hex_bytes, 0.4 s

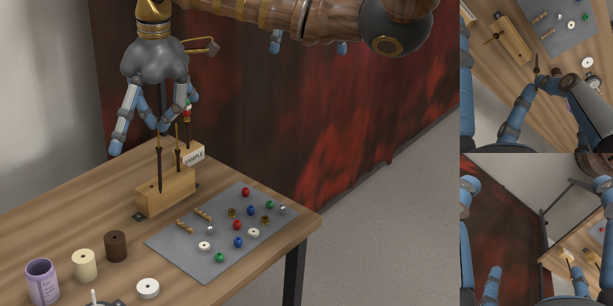R 186 574 1402, 0 100 0, -73 0 -68, 195, tips 0 -110 179, 109 0 179, 0 109 179, -109 0 179. L -138 608 1037, -2 100 -3, 87 0 -50, 0, tips 0 9 178, 127 0 172, 0 -10 178, -131 0 170. Camera 852, 0 55 84, 100 0 0

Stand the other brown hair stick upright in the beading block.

7F97FD8048008008000008008008008008008008008008008008008008DB62B79B7E2865670FFF800800800800800800800800800848800827
